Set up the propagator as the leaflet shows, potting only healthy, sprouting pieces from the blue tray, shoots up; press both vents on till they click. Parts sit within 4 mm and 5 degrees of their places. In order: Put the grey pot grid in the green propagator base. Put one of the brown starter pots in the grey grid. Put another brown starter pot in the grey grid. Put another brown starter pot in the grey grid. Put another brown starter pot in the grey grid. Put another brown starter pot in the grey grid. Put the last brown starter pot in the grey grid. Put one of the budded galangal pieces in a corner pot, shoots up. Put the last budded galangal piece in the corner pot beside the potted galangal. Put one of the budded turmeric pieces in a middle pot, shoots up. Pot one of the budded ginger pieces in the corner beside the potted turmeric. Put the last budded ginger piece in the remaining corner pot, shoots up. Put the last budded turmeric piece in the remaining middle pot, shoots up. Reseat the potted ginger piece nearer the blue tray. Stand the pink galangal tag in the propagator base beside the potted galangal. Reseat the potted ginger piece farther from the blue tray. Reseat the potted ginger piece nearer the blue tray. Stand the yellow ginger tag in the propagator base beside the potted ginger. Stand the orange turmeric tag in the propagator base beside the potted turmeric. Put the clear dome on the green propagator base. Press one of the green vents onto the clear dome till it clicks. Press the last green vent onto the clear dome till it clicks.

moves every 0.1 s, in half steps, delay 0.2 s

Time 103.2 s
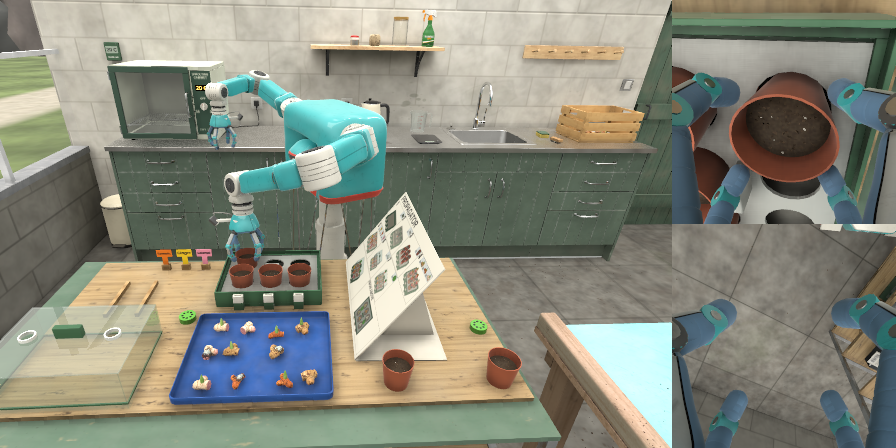C526 R376614659500600500478500403080t500454623i546500623m500547623r453500623e407559725 L433649497503599484426513566079t500546623i546500623m500454623r454500623e489574469

L558426431504498497500
L572454414504498497500
L578482406504498497500
L579500404504498497500
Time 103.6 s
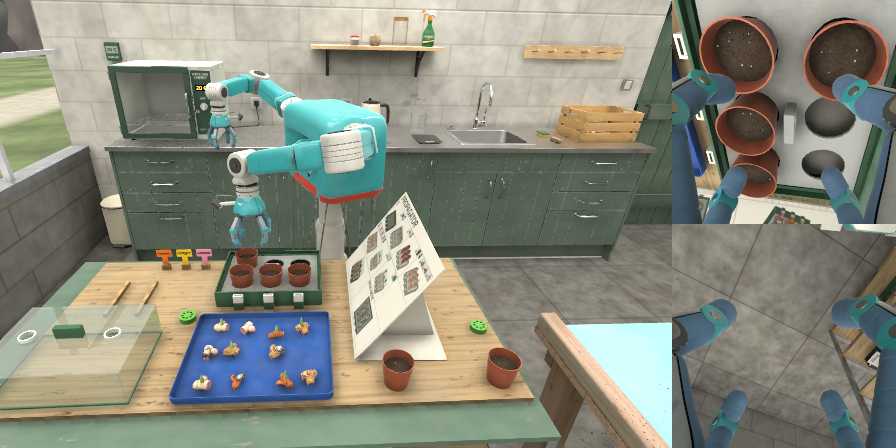C526 R376614659500600500478500403080t500454623i546500623m500547623r453500623e407559725 L445633483505599487425512565081t500547623i547500623m500453623r453500623e508564466

L580506403505498496500
L578508403504498497500
L578510403504498497500
L579512404504498497500
